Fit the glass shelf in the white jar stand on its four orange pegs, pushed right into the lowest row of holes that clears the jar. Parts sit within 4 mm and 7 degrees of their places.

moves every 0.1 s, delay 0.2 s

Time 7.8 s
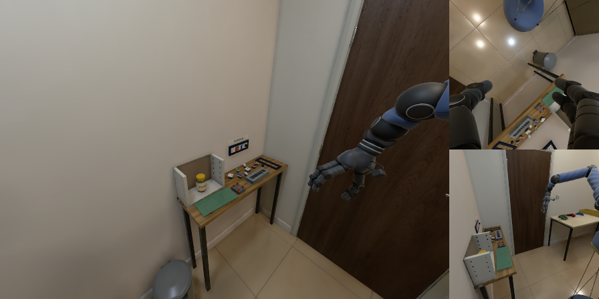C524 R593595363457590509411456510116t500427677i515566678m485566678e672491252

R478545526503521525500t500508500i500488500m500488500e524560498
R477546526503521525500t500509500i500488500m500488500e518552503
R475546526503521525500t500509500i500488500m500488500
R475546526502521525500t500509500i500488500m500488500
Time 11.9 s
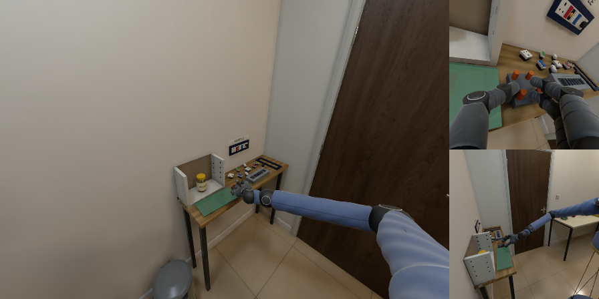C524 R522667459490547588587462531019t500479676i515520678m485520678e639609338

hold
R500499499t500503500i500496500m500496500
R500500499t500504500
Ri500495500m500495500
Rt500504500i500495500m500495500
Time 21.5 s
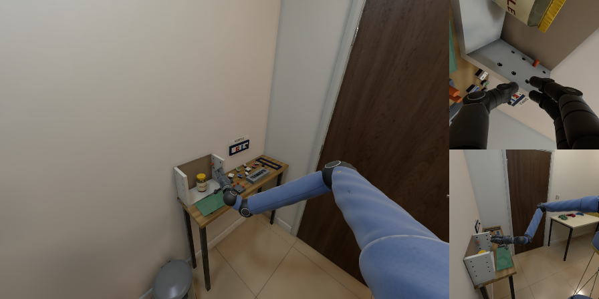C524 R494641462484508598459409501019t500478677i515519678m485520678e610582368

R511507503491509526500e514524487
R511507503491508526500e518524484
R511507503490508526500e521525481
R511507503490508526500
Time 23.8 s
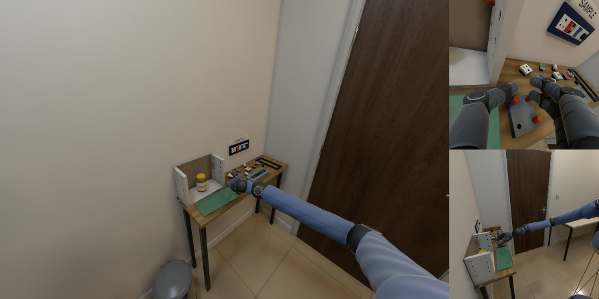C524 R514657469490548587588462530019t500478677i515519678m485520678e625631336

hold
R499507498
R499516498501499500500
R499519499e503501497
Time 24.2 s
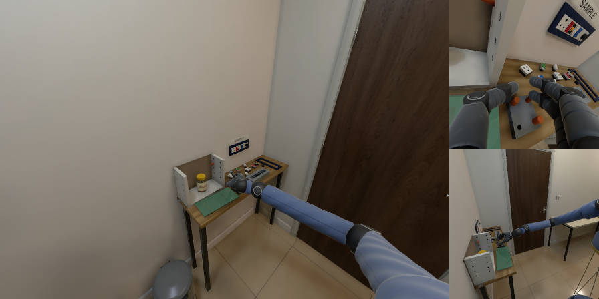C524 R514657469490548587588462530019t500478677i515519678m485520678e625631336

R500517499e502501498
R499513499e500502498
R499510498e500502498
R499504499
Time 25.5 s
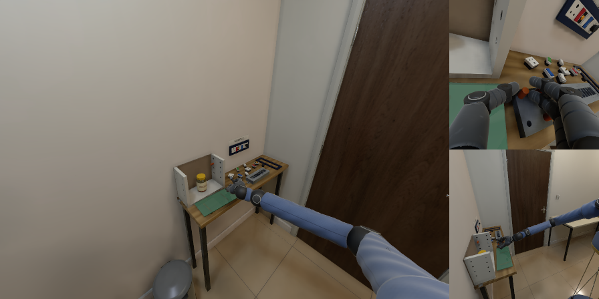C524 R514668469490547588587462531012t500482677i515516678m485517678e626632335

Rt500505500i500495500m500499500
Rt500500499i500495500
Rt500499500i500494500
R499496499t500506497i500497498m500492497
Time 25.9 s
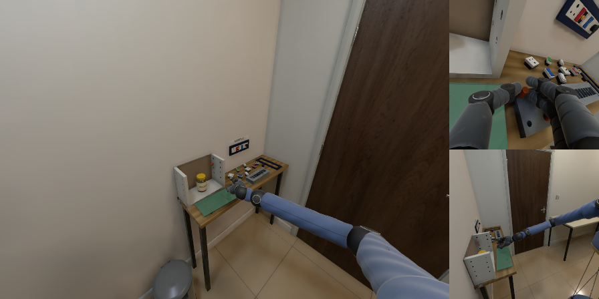C524 R514668469490547588587462531006t500485677i515511678m485516679e626632335

R499488499t500516493i500491495m500486494
R499477498500499499500t500524488i500486492m500480491
R501466495503497492500t500524488i500487493m500477490e507485506
R502460493507495484500t500520490e512473511
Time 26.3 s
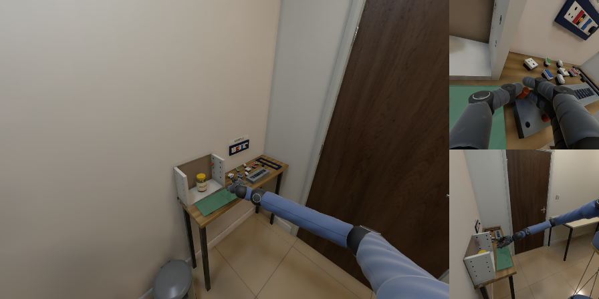C524 R513664469489547587587462531000t500489675i515502674m485516679e626631335

R496469492509493478500i500492496m500475489e509469515
R488483491509492476500t500519491e502471518
R485490491510492475500e498469521
R484491491511492474500e494468523
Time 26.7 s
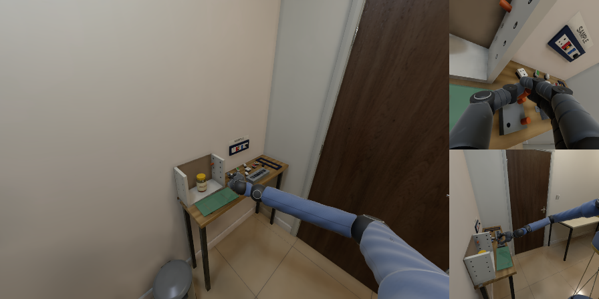C524 R512651466493540592568435533000t500490675i515501673m485516679e629619342

R484491491511491474500e491469523
R485492490510492474500e488472522
R485492490510492475500e484473523
R484492491510492475500
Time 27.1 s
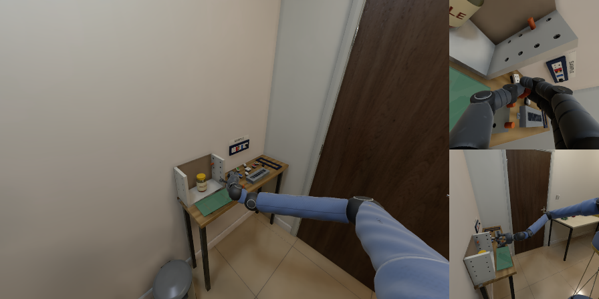C524 R506648463494528596534410528000t500490675i515501673m485516679e626605352

R484491491511492474500
R484492491511492474500
R484492491510492474500e483484515
R485492490510492474500e485484513
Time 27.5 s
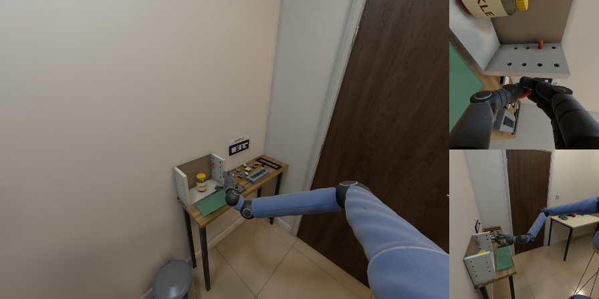C524 R499644459490516598494401516000t500490675i515501673m485516679e618595360

R484491490511492475500t500518491m500474488e487486511
R484491492510492475500e489488509
R482492499509493477500e490489508
R481494507508494481500e489489508
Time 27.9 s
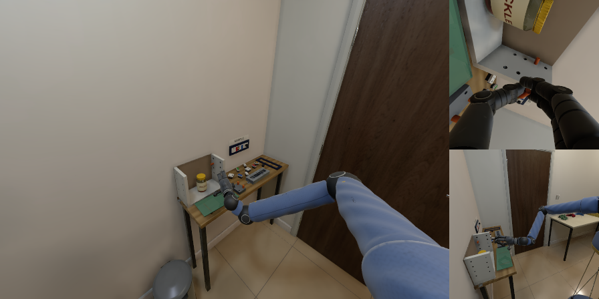C524 R493641456481507598457410498000t500490675i515501673m485516679e612589366

R481497517505496489500e488494507
R483499524e488498506
R487499522500500499500e491499504
R491499515
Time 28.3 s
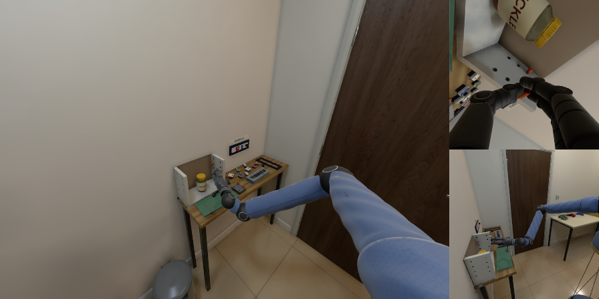C524 R485640463477503597442420489000t500490675i515501673m485516679e606586369

R495498507
hold
hold
hold
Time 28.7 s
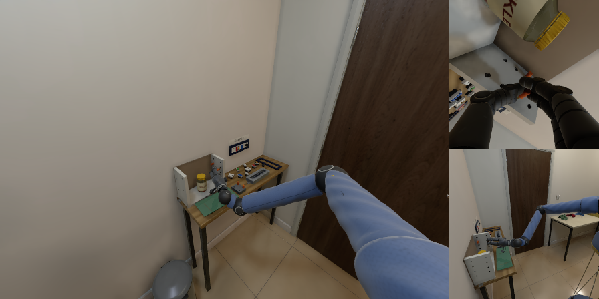C524 R483640468477504597441420489000t500490675i515501673m485516679e604586370

hold
Rm500473487
R499499498
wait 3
R500498504
R501497508501501499500
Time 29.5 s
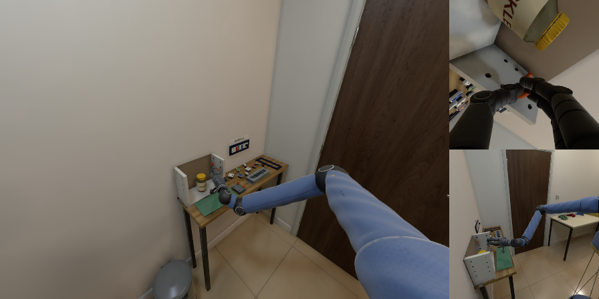C524 R483641468477504597441420489000t500490675i515501673m485516679e604586370

R502498507
R502498504500501500500
R501497502
R500496501t500517492m500472487
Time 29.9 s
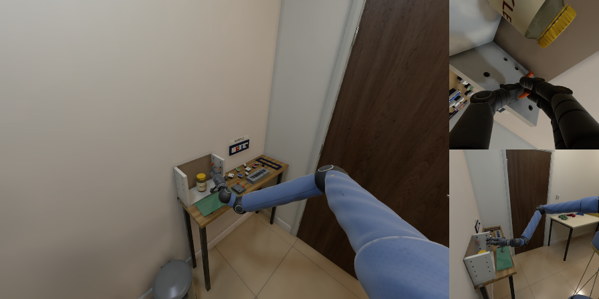C524 R483641471478503597440420489000t500490675i515501673m485516679e604586370

R499497502
R499499501
R500500500
R501500499
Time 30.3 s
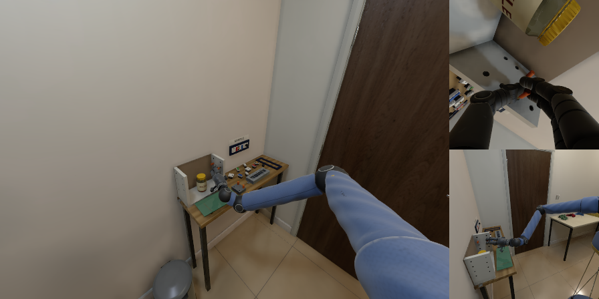C524 R483640472478504598441420490000t500490675i515500673m485516679e604586370

R502499499
R503498500
R503498501
R504498502
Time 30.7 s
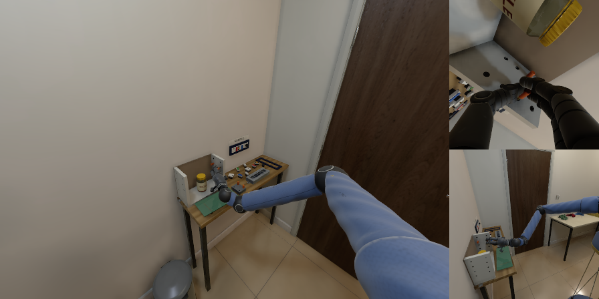C524 R484641472478504597441420490000t500490675i515500673m485516679e604586370

Re502496500
hold
hold
hold
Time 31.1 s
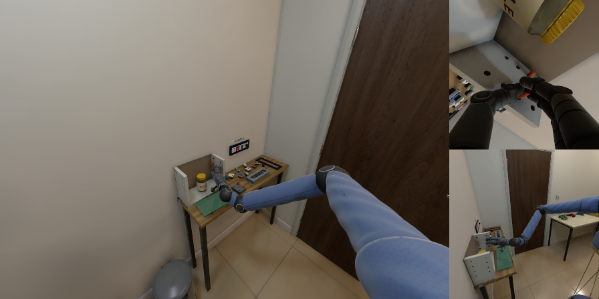C524 R485640472478504597441420489000t500490675i515500673m485516679e605585370

hold
R503498502
R505499504
R506499505t500516493m500471486
R507498505
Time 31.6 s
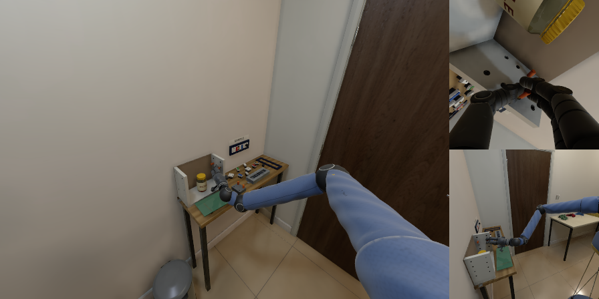C524 R485640473478504597441420490000t500490675i515500673m485516679e605585370

R507498505
R507498505
hold
hold
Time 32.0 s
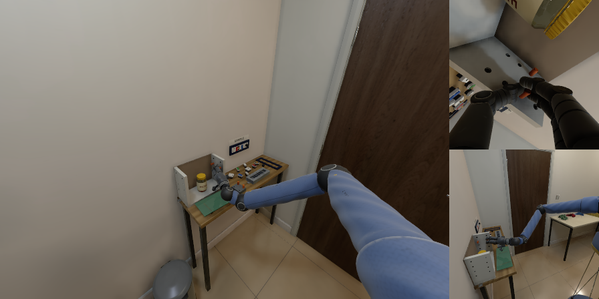C524 R487640474478504597441420489000t500490675i515500673m485516679e606585370

hold
R502498501t500508497i500496498m500485494
R500498499t500499500i500499500m500499500
R499498499t500499500i500502500m500501500
R499497499t500497500i500503500m500502500
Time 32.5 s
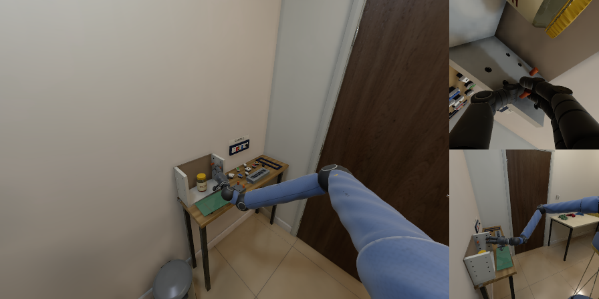C524 R487640474478504597441420490000t500490675i515501674m485517679e606585370

R499496497t500496500i500504500m500503500
R499496495t500492500i500511501m500505499
R503496489t500491501i500513503m500504499
R510498481500499499500i500512503m500500499e512497495
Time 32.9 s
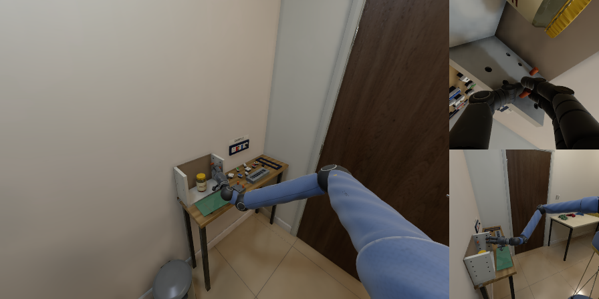C524 R486640473478504598441420490004t500486676i515504674m485520679e606585369

R519500472499497496500t500497501i500508503e525491490
R526501469498493493500i500505502e540484483
R534507482497488488500m500498500e553476475
R541512498495484483500e557468471
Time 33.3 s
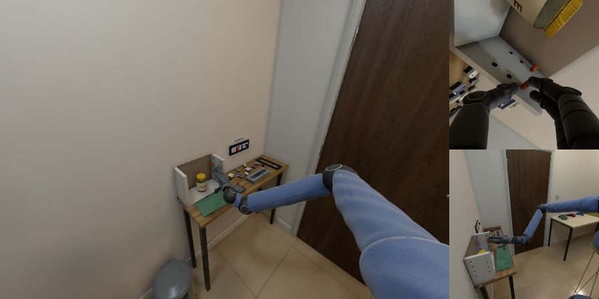C524 R492640465475506597438422489018t500478676i515518677m485521678e617581365

R544517505493482480500i500501500e553464470
R544518506492481480500e546465470
R544517507492481480500
R544516507492482480500e533483473
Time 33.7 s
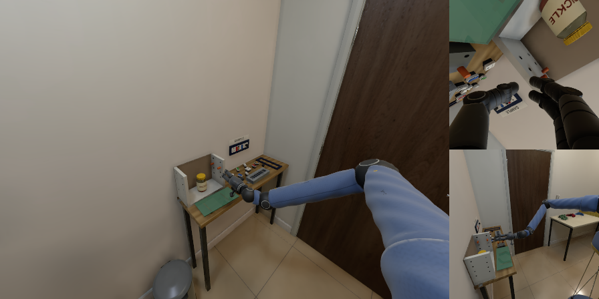C524 R508646463458521588425438478019t500478677i515519678m485520678e637567353

R541514506493483481500
R536512506493485484500
R526508505495489488500
R516505502496492491500
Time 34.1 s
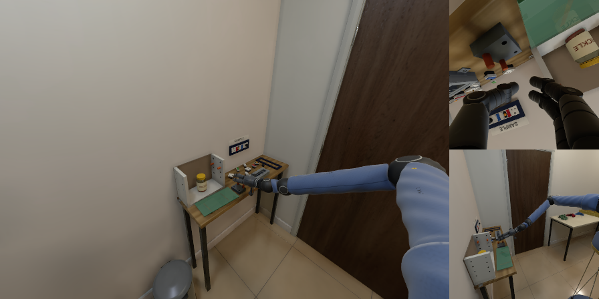C524 R526654466445541573418457463019t500478677i515520678m485520678e648560343

R508502500
hold
hold
hold
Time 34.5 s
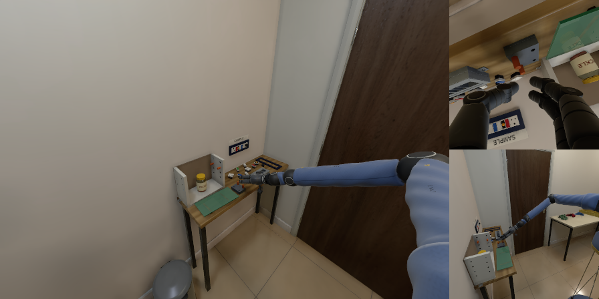C524 R532657467443550565418463457019t500478677i515520678m485520678e649558342

hold
R499507500
R499515501500500499500
R499518501e491507509
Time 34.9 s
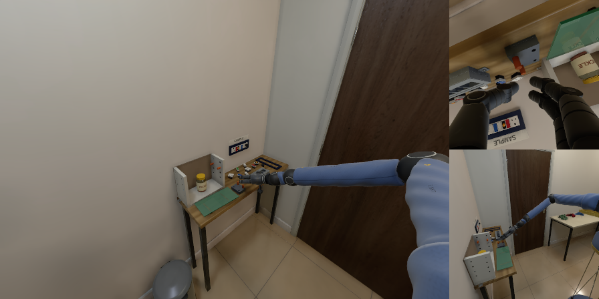C524 R532657467444550565418463457019t500478677i515520678m485520678e649558343

R499516499e492506507
R500514498
R500508499
R499506498
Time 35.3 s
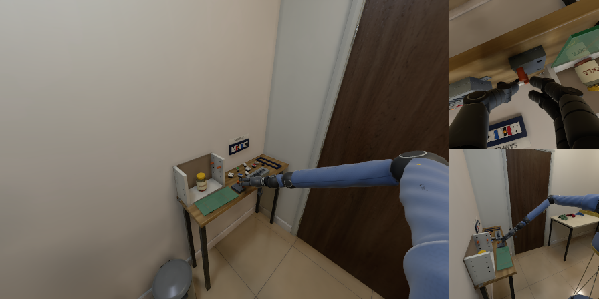C524 R532665467444551565417464457019t500478677i515520678m485520678e646561345

hold
R500499498
hold
hold
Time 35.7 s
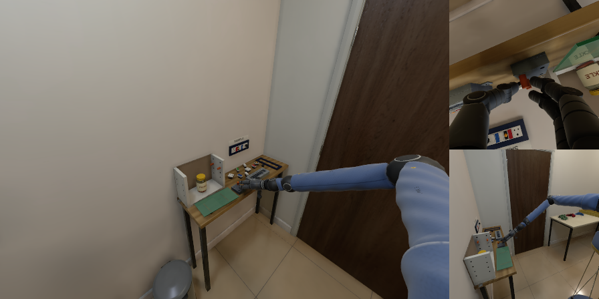C524 R532668467444551565417464457019t500478677i515520678m485520678e646562345

hold
Rt500505500i500495500m500494500
hold
Rt500505500i500495500m500494500
Rt500505500i500495500m500494500
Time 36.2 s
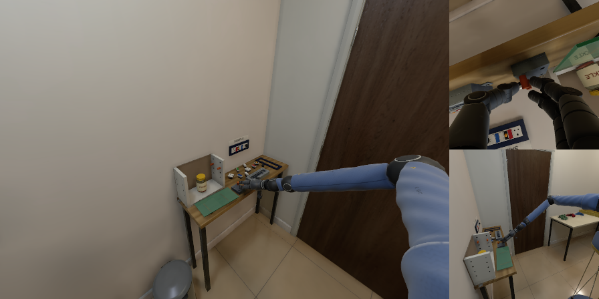C524 R533668467444551565417464457012t500482677i515517678m485516679e646562345

Rt500505500i500499500m500494500
Rt500500499m500494500
Rt500505498i500495498m500496498
R500497499t500513494i500486495m500491495
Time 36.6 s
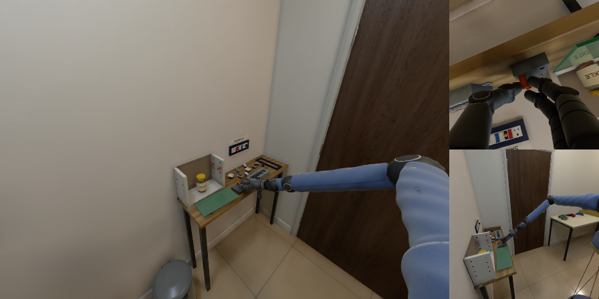C524 R533668467444551565417464457005t500485677i515516679m485510679e646562345

R500488499t500522490i500480492m500486492
R500477498499500501500t500522489i500478491m500486493
R502465496494501506500i500476490
R500460493488501512500i500475489e512488489
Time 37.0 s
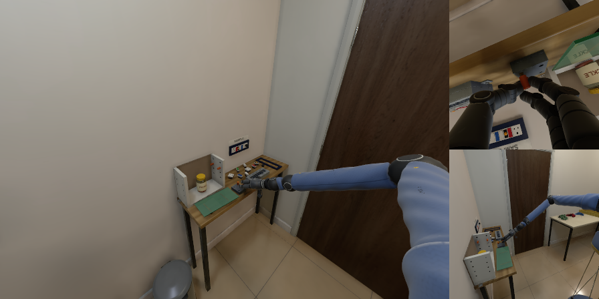C524 R533664467444551565417463457000t500490675i515516679m485501674e647561344

R486467487483501517500e505492496
R468481482481501519500e497501503
R458489480480502520500e492508508
R456490479480502520500e490511510
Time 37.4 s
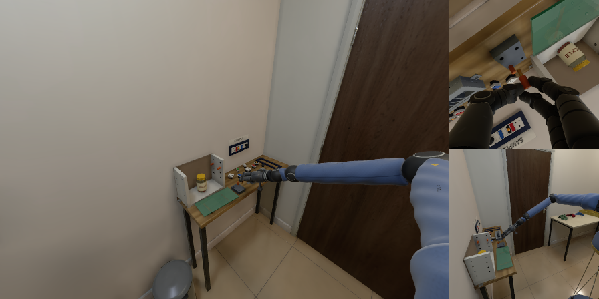C524 R526651462433550555428437471000t500490675i515516679m485500674e650557342

R456490478480501520500e491514508
R457491477480501520500e490516509
R457491477481502520500e488517510
R456493477481502521500e489520509
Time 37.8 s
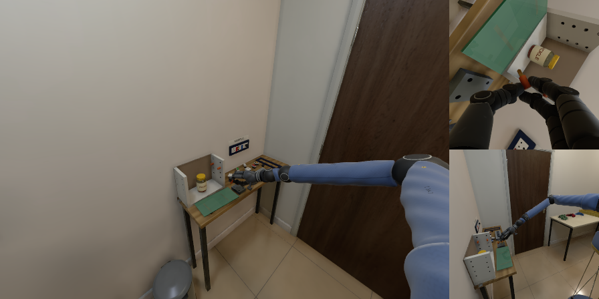C524 R508648453421543543450413496000t500490675i515516679m485500674e646562345

R456490478481502521500
R456493477480501520500
R456491478481501520500
R456492477481502521500e484529509
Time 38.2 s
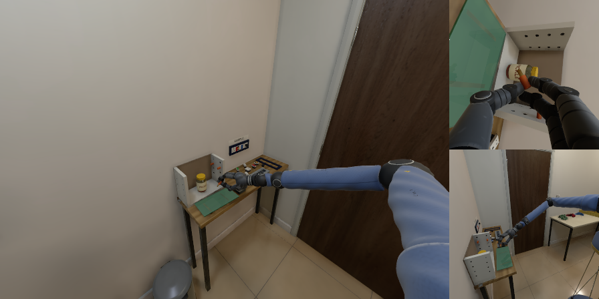C524 R488644444411529536478405524000t500490675i515516679m485500674e642570349

R455492476480502521500
R456493479481502520500
R455494490485501517500e472533513
R454496505489501512500e465527518
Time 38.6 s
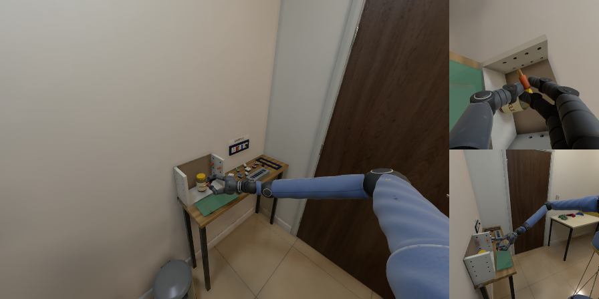C524 R469641435406512532507414551000t500490675i515516679m485500674e634583353

R454498521495501506500t500518491i500474488e458520522
R456500531499501502500e456514523
R464499530e460509520
R473499524e469507514
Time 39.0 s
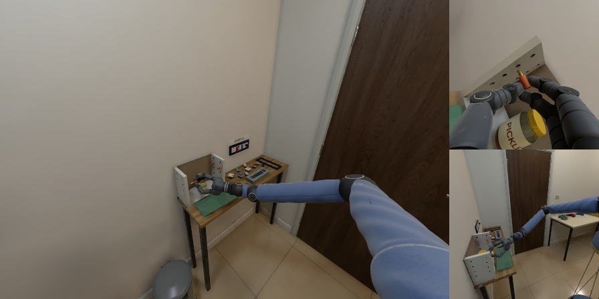C524 R450640443405504532517422560000t500490675i515516679m485500674e618591362

R482498517e477505510
R487499510e483504507
R493499505
R497498501500500500500
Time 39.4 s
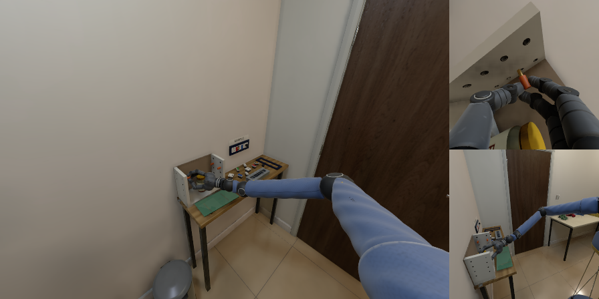C524 R441641451405504532517421559000t500490675i515516679m485500674e608592367

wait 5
R500499499
hold
hold
Rt500517492i500473487
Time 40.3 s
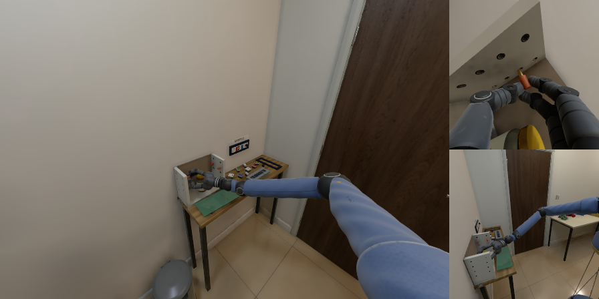C524 R441641452405504532517421559000t500490675i515516679m485500674e607593367

hold
R496498501
R490498504
R486498506
R486498506
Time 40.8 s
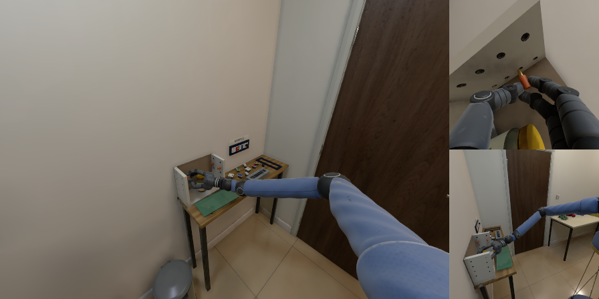C524 R440641452405504532517421559000t500489675i515515679m485500674e605593368

R489498503
R493498500
R496497498
R497497498
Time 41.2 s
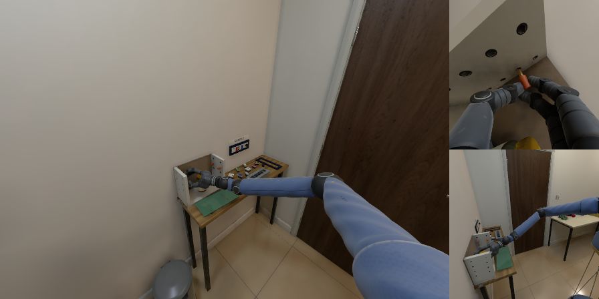C524 R435641455405504532517421559000t500489675i515515679m485500674e601594369

R497497499
R496499500
R497500499
R498501497
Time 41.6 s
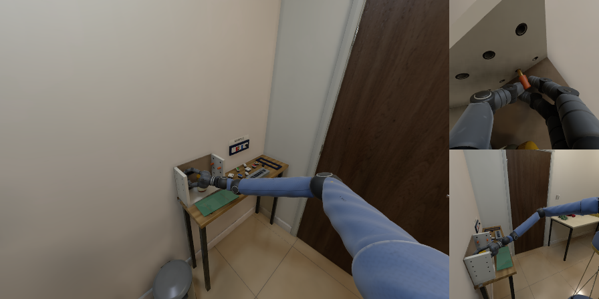C524 R434640455405504532517421559000t500489675i515515679m485500674e600594369

R499500496
R499498496
R497497496e497498502
R496497496
